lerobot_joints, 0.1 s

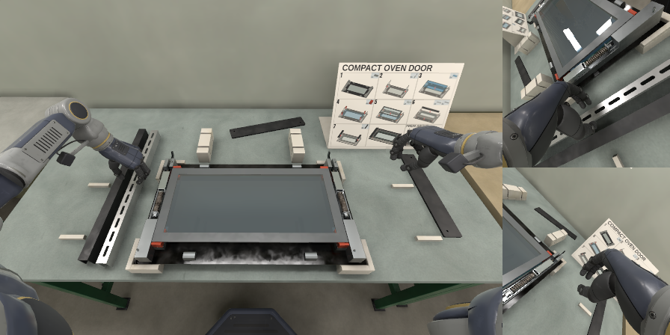R joints 94 81 -84 107 86 -52 -4, 466 -371 1033, 17 5 -98, 95 25 18, 17, tips 15 31 125, 24 63 125, 6 63 126, -10 40 66, -21 39 59. L joints 53 75 -86 52 99 -85 -93, 524 378 884, -1 25 -97, 1 97 25, 35, tips 15 -21 124, 24 -72 126, 7 -72 126, -10 -40 66, -22 -39 60. Torso joints 599. Base. Head 0 51. Camera 109 0 1454, 62 0 -78, 0 -100 0
{"right_j1.pos": 94.2, "right_j2.pos": 80.8, "right_j3.pos": -83.5, "right_j4.pos": 107.1, "right_j5.pos": 85.7, "right_j6.pos": -51.7, "right_j7.pos": -3.7, "right_grip.pos": 18, "right_thumb_x.pos": 14.8, "right_thumb_y.pos": 30.8, "right_thumb_z.pos": 124.7, "right_index_x.pos": 23.7, "right_index_y.pos": 63.0, "right_index_z.pos": 125.3, "right_middle_x.pos": 6.4, "right_middle_y.pos": 63.2, "right_middle_z.pos": 125.8, "right_ring_x.pos": -10.0, "right_ring_y.pos": 40.0, "right_ring_z.pos": 66.0, "right_little_x.pos": -21.1, "right_little_y.pos": 39.3, "right_little_z.pos": 59.2, "left_j1.pos": 52.6, "left_j2.pos": 75.2, "left_j3.pos": -86.0, "left_j4.pos": 51.7, "left_j5.pos": 98.6, "left_j6.pos": -85.2, "left_j7.pos": -93.1, "left_grip.pos": 37, "left_thumb_x.pos": 15.2, "left_thumb_y.pos": -21.3, "left_thumb_z.pos": 124.1, "left_index_x.pos": 24.2, "left_index_y.pos": -71.6, "left_index_z.pos": 125.6, "left_middle_x.pos": 6.8, "left_middle_y.pos": -71.7, "left_middle_z.pos": 125.6, "left_ring_x.pos": -10.2, "left_ring_y.pos": -40.4, "left_ring_z.pos": 65.8, "left_little_x.pos": -21.6, "left_little_y.pos": -38.7, "left_little_z.pos": 59.8, "t1.pos": 599.0, "forward.pos": 0.0, "left.pos": 0.0, "turn_left.pos": 0.0, "pan.pos": 0.0, "tilt.pos": 51.3}

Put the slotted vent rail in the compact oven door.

{"right_j1.pos": 94.1, "right_j2.pos": 80.8, "right_j3.pos": -83.6, "right_j4.pos": 107.1, "right_j5.pos": 85.5, "right_j6.pos": -51.8, "right_j7.pos": -3.4, "right_grip.pos": 18, "right_thumb_x.pos": 14.7, "right_thumb_y.pos": 31.1, "right_thumb_z.pos": 124.7, "right_index_x.pos": 23.6, "right_index_y.pos": 62.9, "right_index_z.pos": 125.3, "right_middle_x.pos": 6.2, "right_middle_y.pos": 64.0, "right_middle_z.pos": 125.5, "right_ring_x.pos": -10.1, "right_ring_y.pos": 40.0, "right_ring_z.pos": 65.7, "right_little_x.pos": -21.4, "right_little_y.pos": 39.3, "right_little_z.pos": 58.6, "left_j1.pos": 52.5, "left_j2.pos": 74.5, "left_j3.pos": -86.2, "left_j4.pos": 51.5, "left_j5.pos": 98.0, "left_j6.pos": -84.5, "left_j7.pos": -93.3, "left_grip.pos": 37, "left_thumb_x.pos": 14.6, "left_thumb_y.pos": -21.8, "left_thumb_z.pos": 124.1, "left_index_x.pos": 24.2, "left_index_y.pos": -71.7, "left_index_z.pos": 125.6, "left_middle_x.pos": 6.7, "left_middle_y.pos": -71.8, "left_middle_z.pos": 125.5, "left_ring_x.pos": -10.2, "left_ring_y.pos": -40.3, "left_ring_z.pos": 65.6, "left_little_x.pos": -21.4, "left_little_y.pos": -38.6, "left_little_z.pos": 59.9, "t1.pos": 599.0, "forward.pos": 0.1, "left.pos": 0.0, "turn_left.pos": 0.0, "pan.pos": 0.0, "tilt.pos": 51.3}
